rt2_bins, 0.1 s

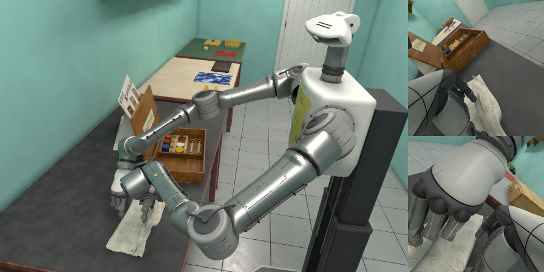R 706 113 59, 0 0 -100, 4 100 0, 39, tips 12 13 134, 16 89 135, 7 47 80, -11 43 72. L 616 117 59, 5 0 -100, 4 100 0, 39, tips 12 -13 134, 16 -89 135, 7 -47 80, -11 -43 71. Base. Camera 345 1015 868, 8 -88 -46, -99 -12 6

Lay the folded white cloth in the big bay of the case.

0 128 128 122 128 128 128 159 128 128 128 128 128 128 128 128 128 128 128 128 128 128 123 128 128 127 160 128 128 128 128 128 128 128 128 128 128 128 128 128 128 128
